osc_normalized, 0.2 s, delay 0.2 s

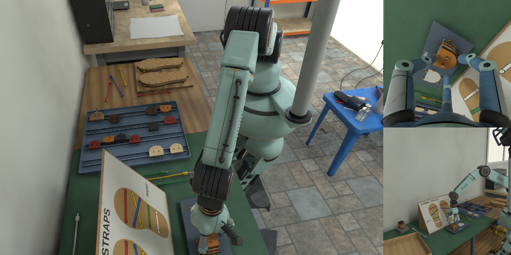R 336 502 86, 0 2 -100, 100 -7 0, 49, tips 0 -33 146, 28 17 147, -28 17 147. Base. Camera 460 800 797, -18 -70 -69, -97 24 0

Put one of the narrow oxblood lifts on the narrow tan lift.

[0.027, -0.150, 0.113, -0.004, 0.000, -0.110, 0.47, 0.000, 0.012, -0.003, -0.019, -0.013, -0.006, 0.018, -0.013, -0.006, 0.000, 0.000, 0.000]
